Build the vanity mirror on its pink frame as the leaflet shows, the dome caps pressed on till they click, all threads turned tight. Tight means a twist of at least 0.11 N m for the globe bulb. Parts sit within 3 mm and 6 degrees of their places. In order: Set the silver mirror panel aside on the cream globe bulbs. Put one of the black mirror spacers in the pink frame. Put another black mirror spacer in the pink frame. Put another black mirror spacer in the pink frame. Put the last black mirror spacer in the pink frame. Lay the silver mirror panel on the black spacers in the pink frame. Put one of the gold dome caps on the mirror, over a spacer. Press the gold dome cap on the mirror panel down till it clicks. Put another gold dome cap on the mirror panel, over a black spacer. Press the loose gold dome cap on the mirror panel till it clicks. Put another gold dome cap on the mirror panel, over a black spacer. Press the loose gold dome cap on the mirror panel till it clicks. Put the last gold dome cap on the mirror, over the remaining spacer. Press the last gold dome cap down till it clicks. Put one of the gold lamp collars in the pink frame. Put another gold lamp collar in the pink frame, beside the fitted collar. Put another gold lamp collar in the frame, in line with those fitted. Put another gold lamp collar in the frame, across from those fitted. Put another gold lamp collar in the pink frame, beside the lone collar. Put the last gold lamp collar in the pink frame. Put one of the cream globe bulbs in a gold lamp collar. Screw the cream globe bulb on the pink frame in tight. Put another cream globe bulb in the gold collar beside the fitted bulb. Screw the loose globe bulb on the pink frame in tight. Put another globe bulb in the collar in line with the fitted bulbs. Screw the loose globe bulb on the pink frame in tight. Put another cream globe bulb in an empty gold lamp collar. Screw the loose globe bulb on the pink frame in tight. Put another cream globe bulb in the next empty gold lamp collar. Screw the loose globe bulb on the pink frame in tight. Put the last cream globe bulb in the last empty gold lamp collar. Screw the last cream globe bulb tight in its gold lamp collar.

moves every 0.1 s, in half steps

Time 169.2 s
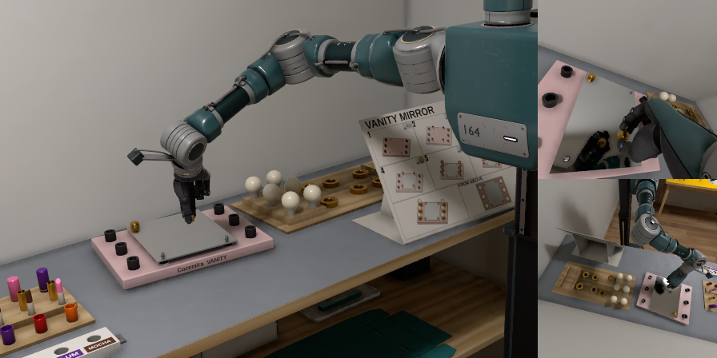C519 R449640612500600500488500599015t515530624i523559626m506560626r490543556l478542551e517558633

R430512412499466502500
R443514425499472502500
R458518442499478502500e465514457
R477524466499486502500
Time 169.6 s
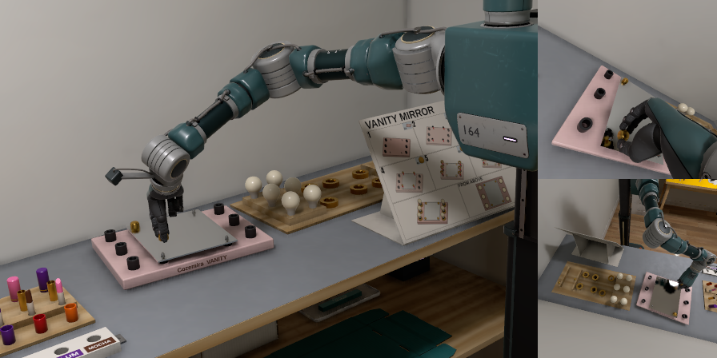C519 R439643599500600500471500596015t515530624i523559626m506560626r490543556l478542551e507563622

R490526486t499509498i500497499
R501520498
hold
hold
